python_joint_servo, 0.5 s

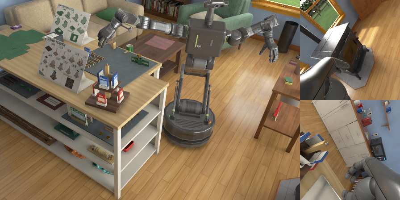R joints 127 56 -97 41 63 -76 -10, 543 -690 361, -12 -44 -89, 95 -31 2, 25, tips 15 27 124, 24 67 126, 6 67 126, -10 40 66, -21 39 60. L joints 61 124 -25 135 98 -78 56, 276 428 293, 0 0 -100, -86 -51 0, 96, tips 15 12 123, 21 -106 124, 4 -106 125, -13 -107 122, -28 -104 102. Torso joints 231. Base. Camera 2143 -194 1183, -79 -8 -60, -15 99 7
right.servo_j([2.213, 0.985, -1.686, 0.722, 1.107, -1.319, -0.183])
right.gripper.move(0.025)
right.move_thumb(0.015, 0.027, 0.124)
right.move_index(0.024, 0.067, 0.126)
right.move_middle(0.006, 0.067, 0.126)
right.move_ring(-0.010, 0.040, 0.066)
right.move_little(-0.021, 0.039, 0.060)
left.servo_j([1.061, 2.170, -0.431, 2.348, 1.717, -1.360, 0.973])
left.gripper.move(0.096)
left.move_thumb(0.015, 0.012, 0.123)
left.move_index(0.021, -0.106, 0.124)
left.move_middle(0.004, -0.106, 0.125)
left.move_ring(-0.013, -0.107, 0.122)
left.move_little(-0.028, -0.104, 0.102)
torso.move(0.231)
base.move(0.000, 0.000, 0.000)

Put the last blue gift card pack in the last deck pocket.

right.servo_j([2.208, 0.976, -1.686, 0.708, 1.109, -1.314, -0.186])
right.move_little(-0.021, 0.039, 0.059)
left.servo_j([1.050, 2.163, -0.426, 2.344, 1.712, -1.360, 0.976])
base.move(-0.072, -0.003, -0.049)
